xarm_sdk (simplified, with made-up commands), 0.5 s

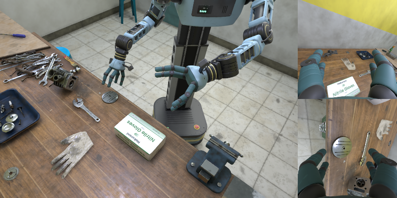R 246 -498 867, 46 -32 -83, 68 -47 56, 99, tips 19 -57 131, 19 58 131, -19 57 131, -19 -57 131. L 596 -276 1166, 29 -94 -16, -91 -32 27, 112, tips 19 66 131, 19 -66 131, -19 -66 132, -19 66 131. Camera 1046 -377 1617, -67 7 -74, 6 100 3
right.set_servo_cartesian([245.8, -498.2, 867.3, 145.9, -0.1, 55.4])
right.set_gripper_position(752)
right.move_thumb(18.6, -57.4, 131.3)
right.move_index(18.6, 57.6, 131.1)
right.move_middle(-18.6, 57.3, 131.2)
right.move_ring(-18.6, -57.3, 131.5)
left.set_servo_cartesian([595.5, -276.3, 1166.1, 120.9, -71.3, -12.6])
left.set_gripper_position(850)
left.move_thumb(18.6, 66.1, 131.1)
left.move_index(18.6, -66.1, 131.0)
left.move_middle(-18.6, -65.7, 131.5)
left.move_ring(-18.6, 66.1, 131.0)

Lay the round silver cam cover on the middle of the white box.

right.set_servo_cartesian([245.6, -501.0, 810.1, 146.0, -0.1, 54.9])
right.set_gripper_position(779)
right.move_thumb(18.6, -59.3, 131.3)
right.move_index(18.6, 59.5, 131.1)
right.move_middle(-18.6, 59.3, 131.2)
right.move_ring(-18.6, -59.3, 131.5)
left.set_servo_cartesian([595.7, -276.3, 1166.1, 120.9, -71.3, -12.6])
left.move_thumb(18.6, 66.1, 131.0)
left.move_middle(-18.6, -65.5, 131.3)
left.move_ring(-18.6, 66.2, 131.0)
